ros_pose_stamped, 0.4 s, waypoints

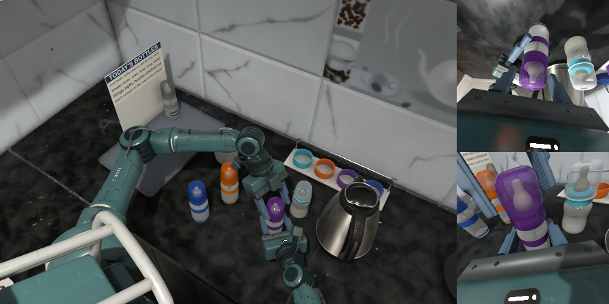R 501 217 69, 25 93 -26, 97 -26 0, 53. L 500 211 139, 12 -49 -86, 97 24 0, 66. Base. Camera 167 -205 998, 27 58 -77, 89 -45 -2
right_pose: {position: {x: 0.5010, y: 0.2170, z: 0.0689}, orientation: {x: -0.630, y: -0.485, z: -0.480, w: 0.370}}
right_gripper: {position: 0.0530}
left_pose: {position: {x: 0.4999, y: 0.2114, z: 0.1394}, orientation: {x: 0.597, y: 0.758, z: -0.160, w: 0.208}}
left_gripper: {position: 0.0657}
base: {forward: 0.0000, left: 0.0000, turn_left: 0.000}

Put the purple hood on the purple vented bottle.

right_pose: {position: {x: 0.5011, y: 0.2170, z: 0.0690}, orientation: {x: -0.630, y: -0.485, z: -0.480, w: 0.370}}
right_gripper: {position: 0.0740}
left_pose: {position: {x: 0.4998, y: 0.2114, z: 0.1390}, orientation: {x: 0.597, y: 0.758, z: -0.160, w: 0.208}}
base: {forward: 0.0000, left: 0.0001, turn_left: 0.000}
